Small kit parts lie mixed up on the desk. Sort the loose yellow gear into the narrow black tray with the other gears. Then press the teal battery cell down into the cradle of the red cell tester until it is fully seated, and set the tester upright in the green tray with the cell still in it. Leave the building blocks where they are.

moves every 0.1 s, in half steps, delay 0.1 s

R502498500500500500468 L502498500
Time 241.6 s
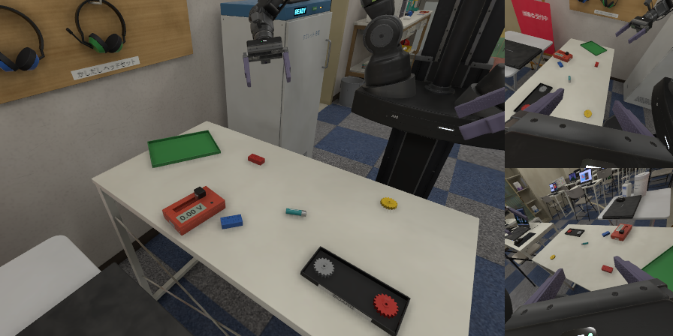C535 R510562453508555417401511498110e566467502 L596553365430562534548507587110e691463394

R511504491500498502500 L513498491500494500500
R526510476502494502500 L532500473502486500500
R543518457506490504500 L553500456504478500500
R556526444508486505500 L568498441504472500500
R565530435508484505500 L577498432504468500500
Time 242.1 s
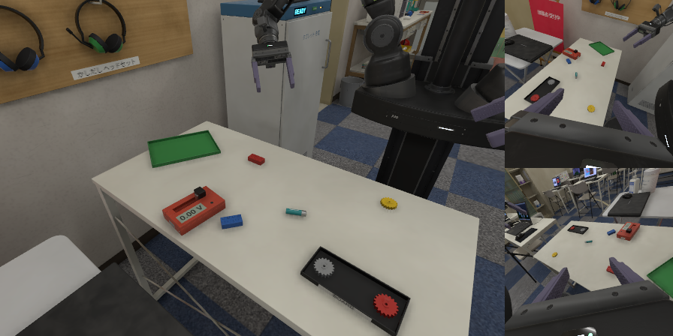C535 R519566444512558419401509491082e568465500 L607553356425562524534504594110e696462397

R571532430508482505500 L581500428504466498500
R573534428509482507500 L577500430504466498500
R573534428509482507500 L571500436504468500500
R571534428509482507500 L556500452502476500500
R571534428508484505500 L541498465502482498500
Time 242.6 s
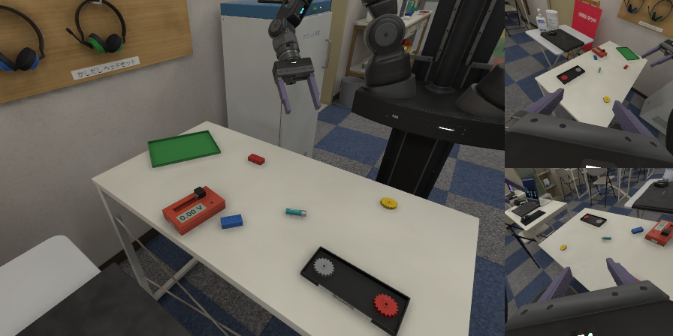C535 R536575426521564426403504476078e570464497 L625553339421562505507501600110e702463401

R571534430508484505500 L525498480502490498500
R571534430509482507500 L509500491
R569532429509482507500
R569532429511484507500
R569534431509484507500e448530472
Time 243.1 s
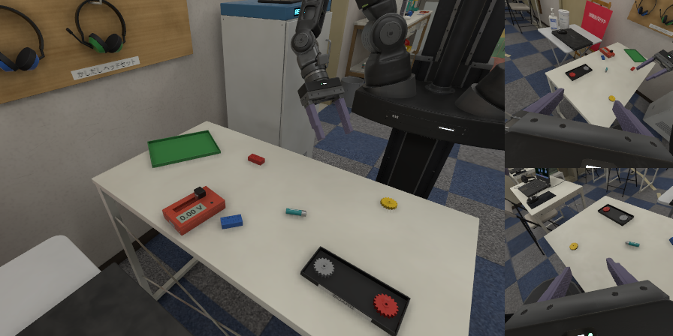C535 R558586404529573438409501459078e560468492 L629553335422562501501500600110e703463402

R571534430508482505500
R569534431508482505500
R567534431509484507500
R559534437507486508500
R552532448506486506500
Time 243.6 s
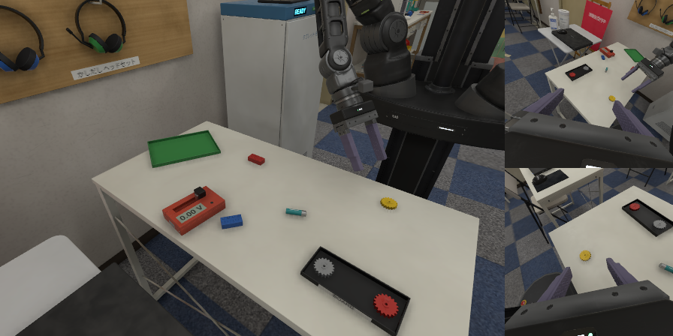C535 R576596385534579449417500444078e549477473 L629553335422562501501500600110e703463402

R539528463504490504500
R526522474502496502500
R515512487
R506502498500500502500
hold
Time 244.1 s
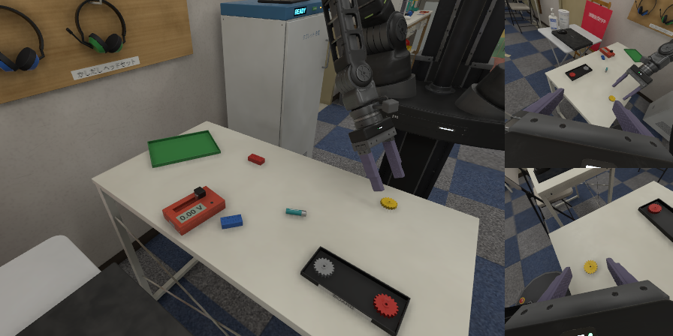C535 R583601379535581453420500441078e549480462 L629553335422562501501500600110e703463402

hold
R500500500
hold
hold
L502498504
hold
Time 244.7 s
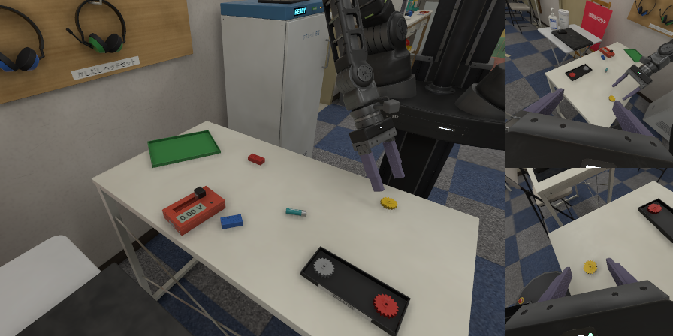C535 R583601378535581453420500441078e549480462 L629553335422562501501500600110e703463402

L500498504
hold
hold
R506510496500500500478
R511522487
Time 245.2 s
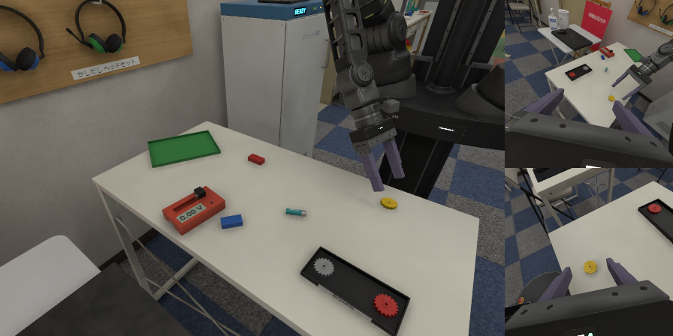C535 R583602378535581453420500441078e548481461 L629553336422562501501500600110e703463402

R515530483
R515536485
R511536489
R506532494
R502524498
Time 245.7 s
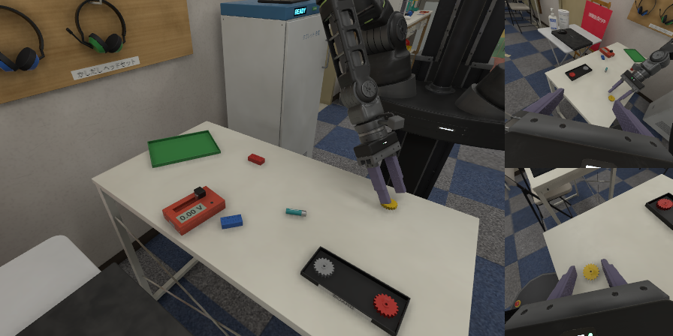C535 R586611374535581453420500441056e544490454 L629553336422562501501500600110e703463402

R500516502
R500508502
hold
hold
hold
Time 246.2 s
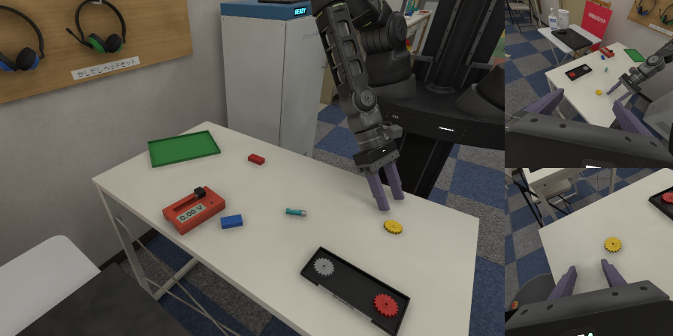C535 R586614374535581453420500441056e542492453 L629553336422562501501500600110e703463402

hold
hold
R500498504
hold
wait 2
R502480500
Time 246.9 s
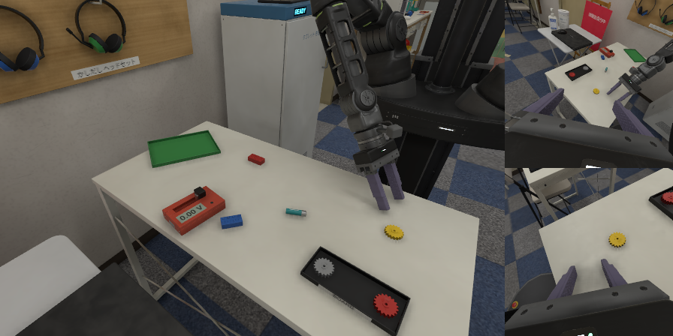C535 R586614374535581453420500441056e542492454 L629553336422562501501500600110e703463402

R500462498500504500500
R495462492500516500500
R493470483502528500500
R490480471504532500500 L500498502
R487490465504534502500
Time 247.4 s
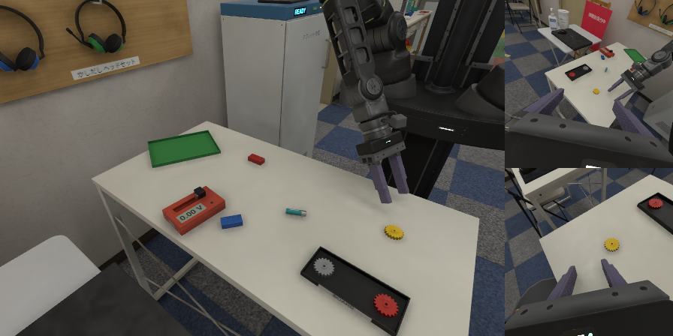C535 R585606371528582449412501453056e548484454 L629553336422562501501500600110e703463402

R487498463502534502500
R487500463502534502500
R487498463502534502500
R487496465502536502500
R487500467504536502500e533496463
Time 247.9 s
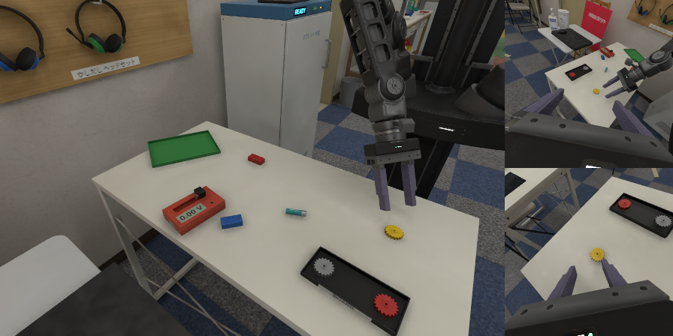C535 R582606360510583445401501484056e554484446 L629553336422562501501500600110e703463402

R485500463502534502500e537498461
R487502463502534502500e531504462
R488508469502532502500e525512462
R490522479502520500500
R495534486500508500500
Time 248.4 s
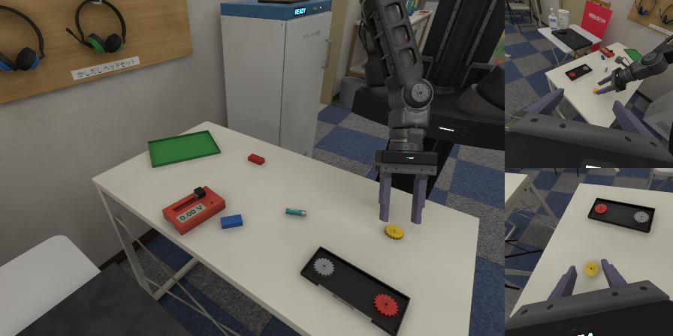C535 R578608351492585448401500515056e561486436 L630553336422562501501500600110e703463402

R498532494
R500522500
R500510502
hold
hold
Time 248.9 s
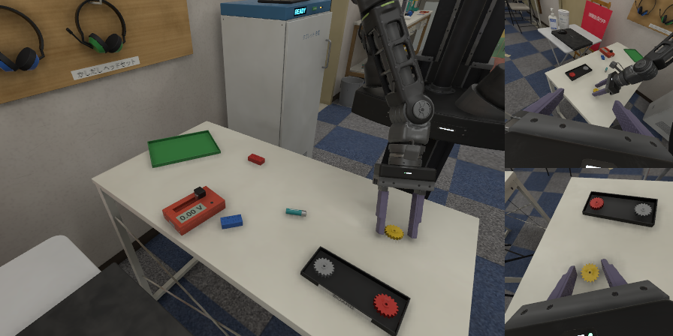C535 R578614349491585448401500517056e559491433 L630553336422562501501500600110e703463402

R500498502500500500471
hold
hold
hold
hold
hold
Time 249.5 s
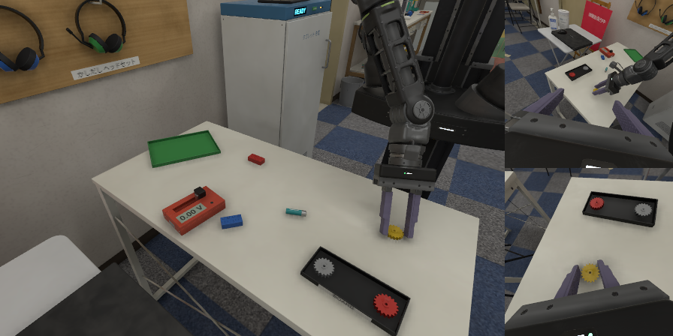C535 R578614349491585448401500517038e560491432 L630553336422562501501500600110e703463402

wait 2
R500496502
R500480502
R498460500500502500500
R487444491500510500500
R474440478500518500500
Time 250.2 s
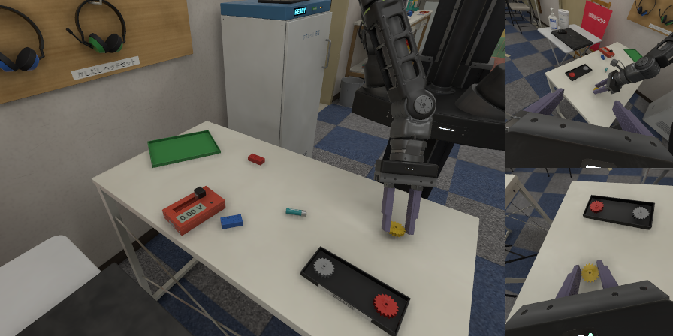C535 R577609349490585448402500519037e563486435 L629553336422562501501500600110e703463402

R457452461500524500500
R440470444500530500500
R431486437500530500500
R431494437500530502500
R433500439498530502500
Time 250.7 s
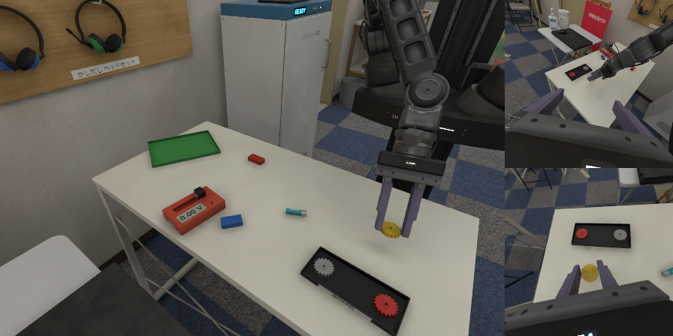C535 R563600335478585453409500542037e564489430 L629553335422562501501500600110e703463402

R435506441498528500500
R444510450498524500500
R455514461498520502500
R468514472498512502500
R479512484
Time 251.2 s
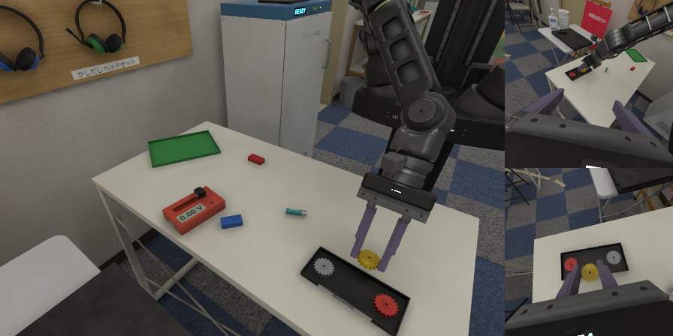C535 R548603321468585459421500561037e565503421 L630553335422562501501500600110e703463402

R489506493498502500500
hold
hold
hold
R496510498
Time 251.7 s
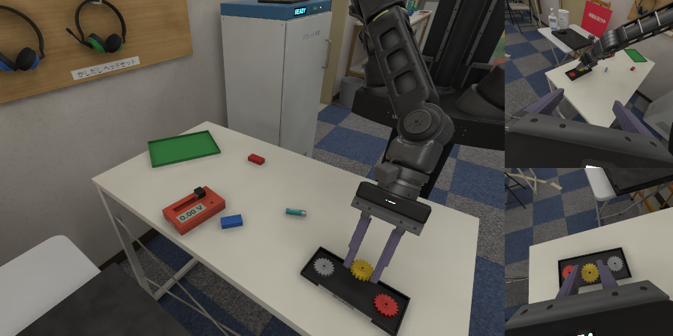C535 R546604319467585459422500562037e565504420 L630553336422562501501500600110e703463402

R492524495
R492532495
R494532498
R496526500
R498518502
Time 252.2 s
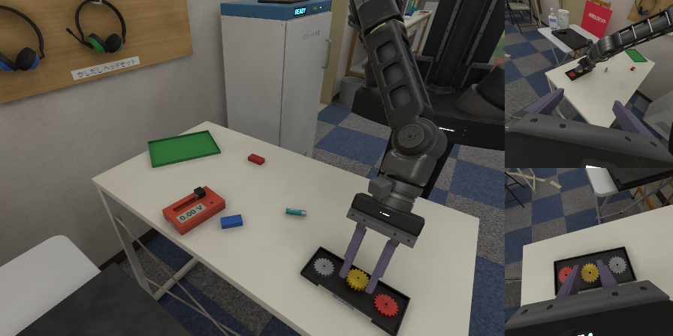C535 R545612317467585459422500562037e565510418 L630553335422562501501500600110e703463402

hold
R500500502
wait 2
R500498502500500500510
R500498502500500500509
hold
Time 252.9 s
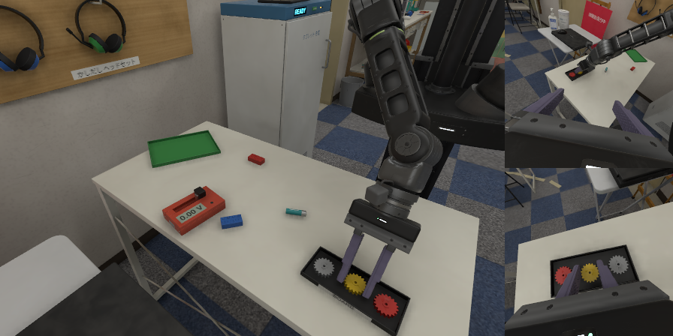C535 R545613317467585459422500562037e565511418 L630553336422562501501500600110e703463402

hold
hold
hold
R500494502
R500476502
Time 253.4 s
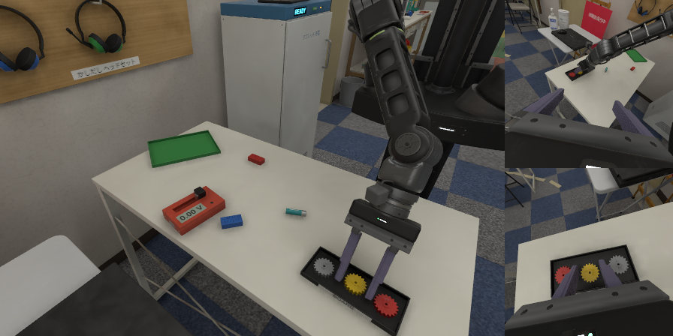C535 R545613317467585459422500563046e565511418 L630553335422562501501500600110e703463402

R500456504500502500500
R497446510500516500500
R491446519500530500508
R488450531500534500500
R485458541500536502500
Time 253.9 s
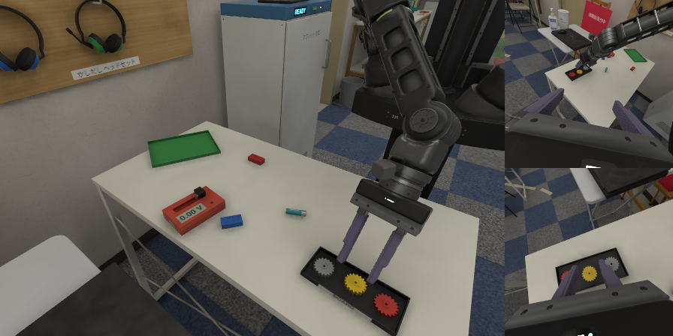C535 R543600321460585465434500575046e567503420 L630553335422562501501500600110e703463402

R482470552500536502500
R480482558500536500500
R480492560502536500500
R483496561502536500500
R481498564500536500500
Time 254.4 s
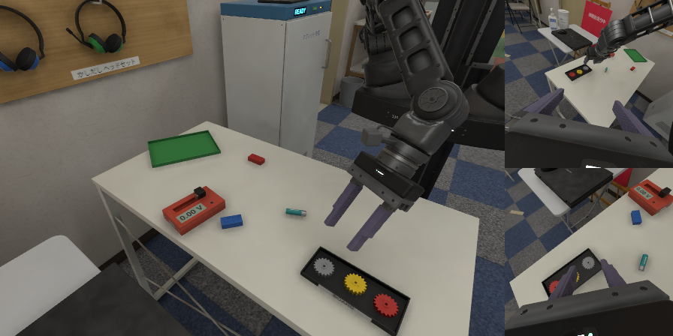C535 R538596336450585481464500593054e568496423 L630553335422562501501500600110e703463402

R481498562500536502500
R483500561502536500500
R483502561500536500500
R481504564500536500500
R483506561502536500500
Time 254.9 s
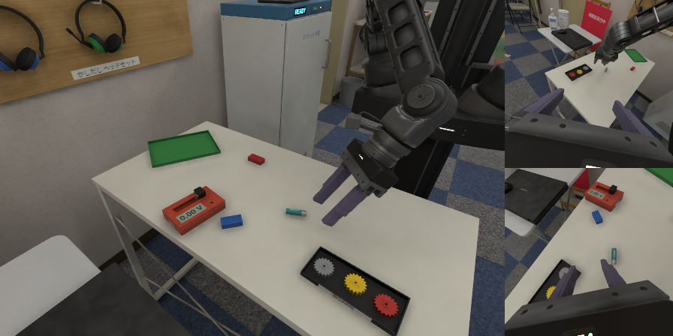C535 R533596352446584498497501600054e568493425 L630553336422562501501500600110e703463402

R484510559502536500500
R484512557500532502500
R487514545500522502500
R490514533500512500500
R495508518500506500500
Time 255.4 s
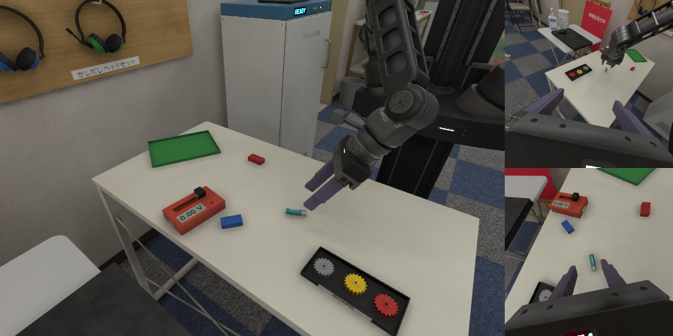C535 R529600365447584511521500598054e566493426 L630553336422562501501500600110e703463402

hold
hold
hold
R490508505500500498482
R481520507
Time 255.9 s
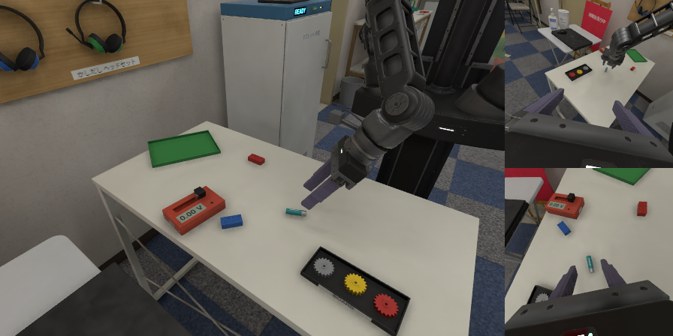C535 R528601366447584512522500597054e566493426 L630553336422562501501500600110e703463402

R475532508500498500500
R475538508
R483538507
R490534505
R496526502
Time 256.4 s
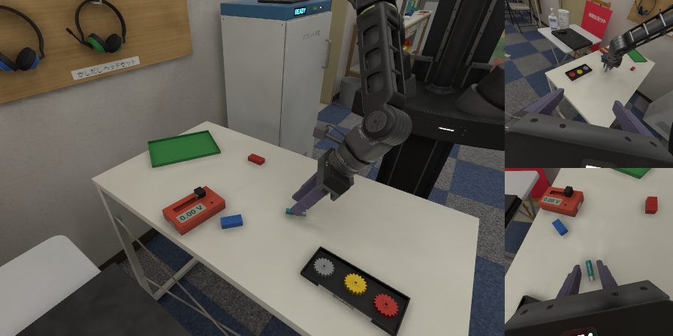C535 R523611367447584512522500598036e564499424 L629553336422562501501500600110e703463402

R498516502
R500508502
hold
hold
R500498502500500500464
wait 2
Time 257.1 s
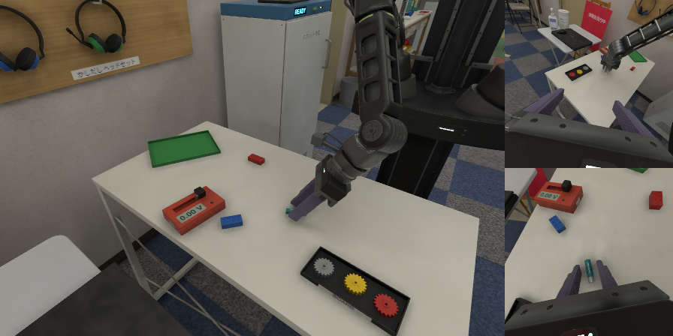C535 R523614368447584512522500598036e563500423 L630553336422562501501500600110e703463402

hold
hold
hold
hold
hold
R500494502
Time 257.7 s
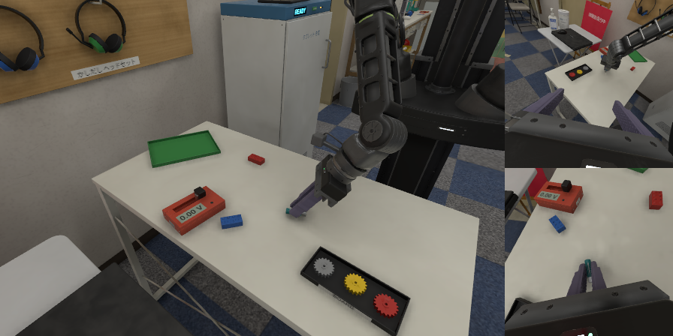C535 R523614368447584512522500598012e563500423 L630553336422562501501500600110e703463402

R500476502
R498452502500496500500
R488432501500484500500
R472422500500472500500
R446438504500466500500
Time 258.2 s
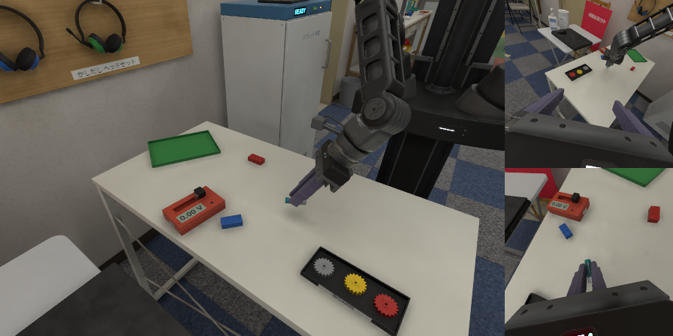C535 R520600367446584505510500600012e562491431 L630553336422562501501500600110e703463402

R424460504500462500500
R410478505500462500500
R406492505500462500500
R404498505498462500500
R406498505498462500500
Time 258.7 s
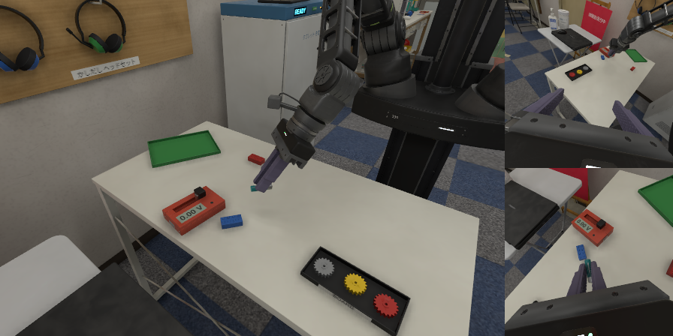C535 R496595368448584487474499597012e552488443 L629553336422562501501500600110e703463402

R406496505498462500500
R408498505498464500500
R408502505498464500500
R410504505498462500500
R418510504498464500500
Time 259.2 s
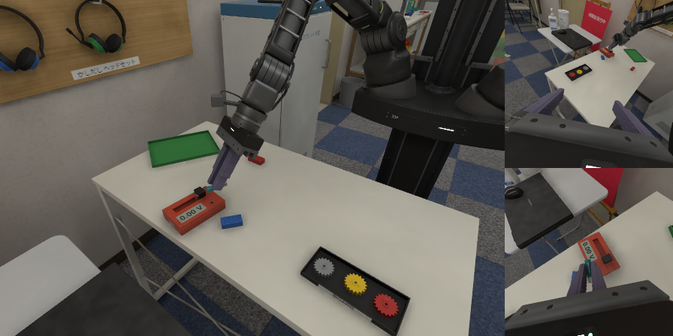C535 R471595369456585469442500582012e539497454 L629553336422562501501500600110e703463402

R428514505498470500500
R448516506498482500500
R466514505498490502500
R486508501
hold
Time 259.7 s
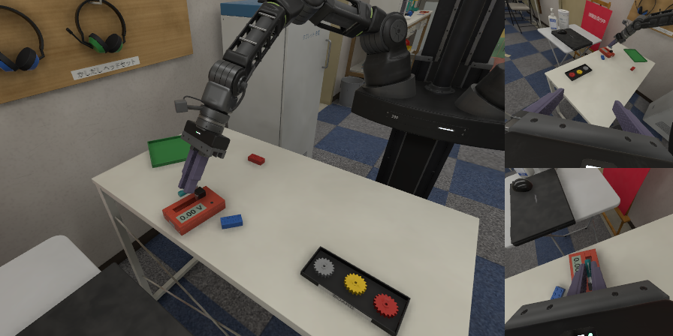C535 R458599370461584462430500571012e531509458 L629553336422562501501500600110e703463402

hold
hold
R500498502
hold
R498504498
R493514490
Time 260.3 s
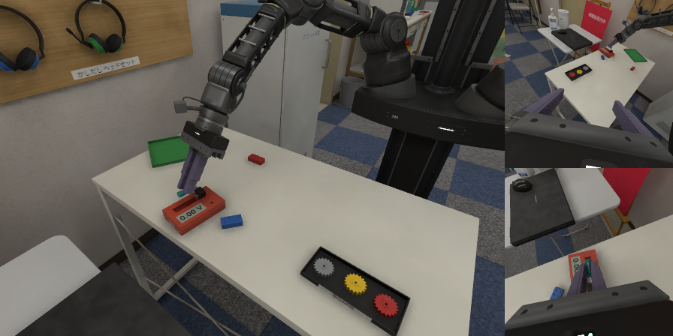C535 R458599370461584462430500571012e531510458 L629553336422562501501500600110e703463402

R489524487
R491528489
R493526492
R498518498
R500510502
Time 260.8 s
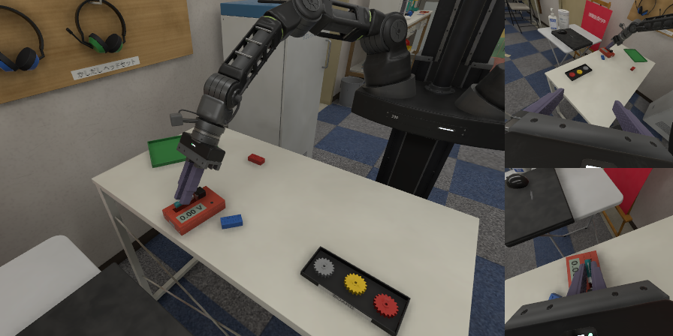C535 R455606367461584462430500571012e530517454 L629553336422562501501500600110e703463402

R502504502
hold
hold
R502498502500500500510
R502498502500500500508
hold
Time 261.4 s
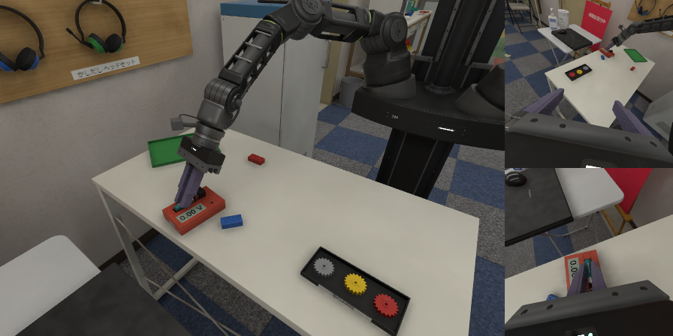C535 R455607367461584462430500571016e530518454 L629553336422562501501500600110e703463402

hold
hold
R500490500
R500484500
R502482500
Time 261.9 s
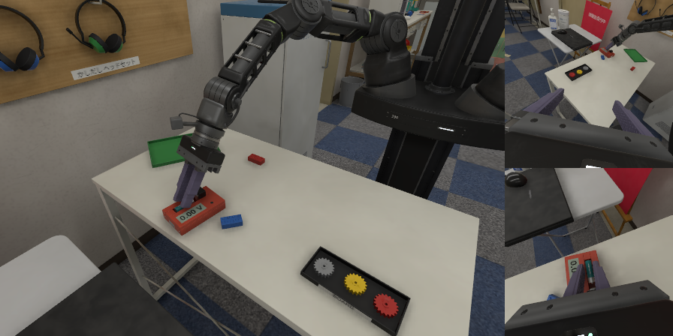C535 R455606367461584462430500571020e530518454 L629553336422562501501500600110e703463402

R502488500
R500492500
R500496502
hold
R502498502500500500480
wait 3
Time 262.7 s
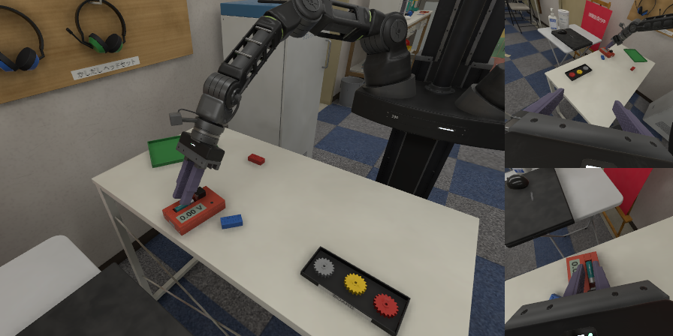C535 R455604367461584462430500571020e530516455 L629553336422562501501500600110e703463402

hold
hold
hold
hold
hold
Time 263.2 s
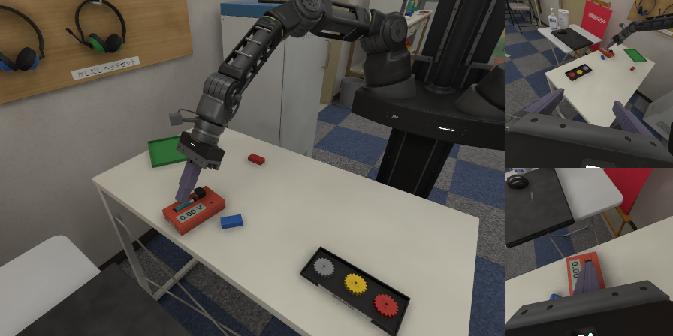C535 R455604367461584462430500571000e530516455 L629553336422562501501500600110e703463402

R500502502
R500508502
R500508500
R502506500
R502504502
R502504502
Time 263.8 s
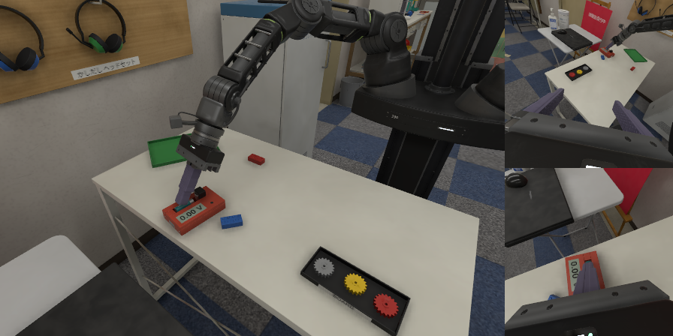C535 R455606367461584462430500571000e530517454 L629553336422562501501500600110e703463402

hold
hold
R502498502500500500540
R502490502500500500540
R502482502500500500540
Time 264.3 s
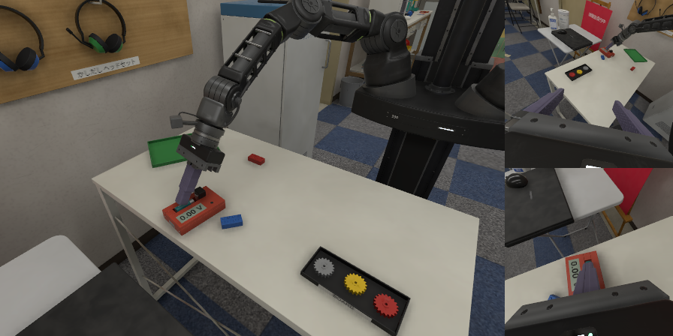C535 R455606367461584462430500571002e530517455 L629553336422562501501500600110e703463402

R504478502500500500540
R506480502498500500540
R508482501498500500540
R512486503498500502540
R516490503498500502540
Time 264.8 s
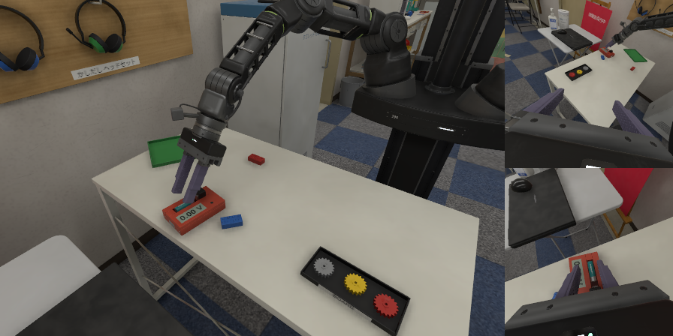C535 R457601367460583461430500571047e531512456 L629553336422562501501500600110e703463402

R518496503498500502540
R516498505500500502540
R518498505500500500533
R516498505498500500500
R510498503
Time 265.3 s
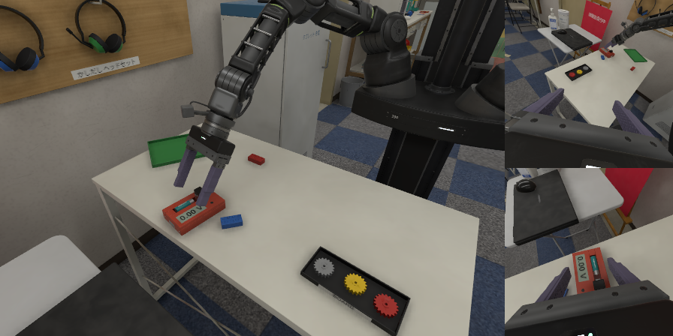C535 R461601368460582460430500571092e532507458 L629553336422562501501500600110e703463402

hold
hold
hold
R500516502
R500534502
R500544502
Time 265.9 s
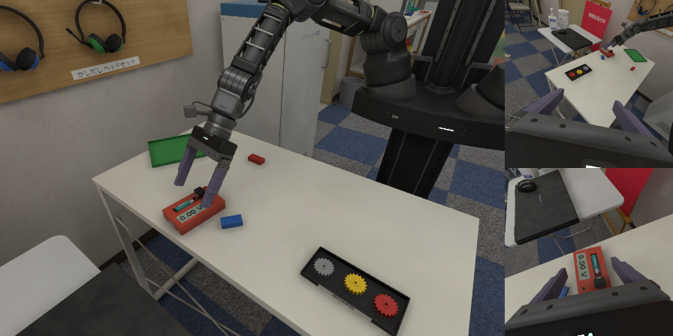C535 R462603368460582460430500571098e532509457 L629553336422562501501500600110e703463402

R502544500
R500534500
R500522500
R502510502
hold
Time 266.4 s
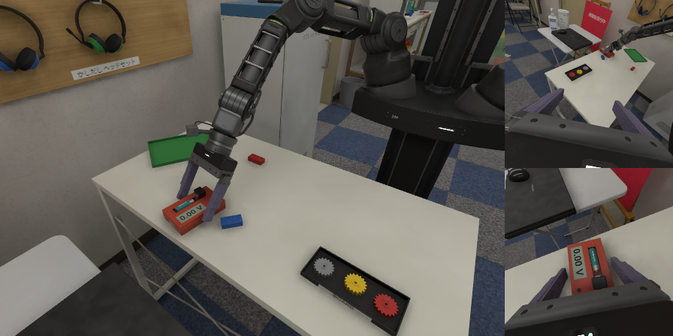C535 R461613368460582460430500571098e531514455 L629553336422562501501500600110e703463402

hold
hold
R500498502500500500469
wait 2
R502498500
hold
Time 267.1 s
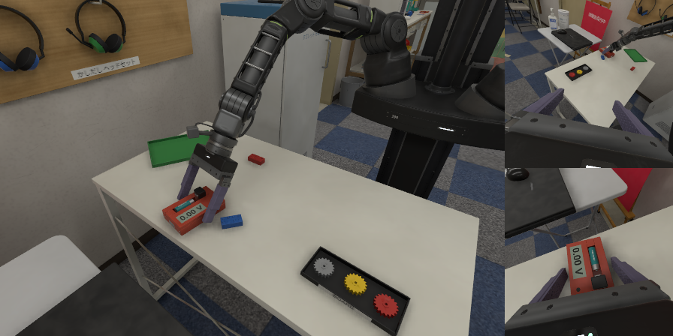C535 R461613368460582460430500571090e531514455 L629553336422562501501500600110e703463402

hold
hold
hold
R500494502e504494494
R500478502e506484500
